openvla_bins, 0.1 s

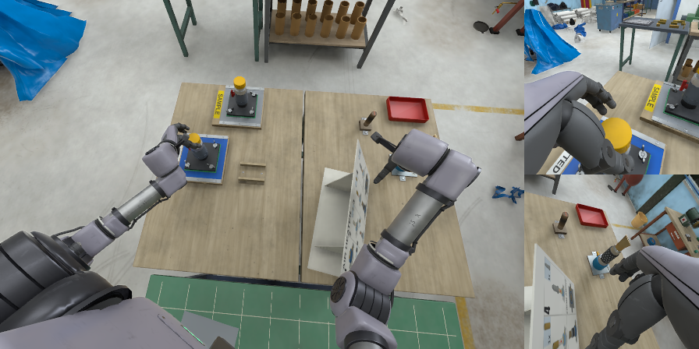R 367 -15 656, -4 48 88, 80 -51 32, 96, tips 15 -12 123, 26 105 124, 5 106 125, -16 106 122, -40 102 103. L -257 -135 839, 43 -5 90, 65 71 -27, 69, tips 15 -5 124, 24 -89 125, 5 -89 125, -11 -40 66, -27 -38 60. Base. Camera 923, 0 -36 -93

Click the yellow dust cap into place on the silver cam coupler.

128 128 128 128 128 128 255 128 128 128 128 128 128 128 128 128 128 128 128 128 128 128 128 128 128 128 128 128 183 128 128 128 128 128 128 128 128 128 128 128 128 128 128 128 128 128 128
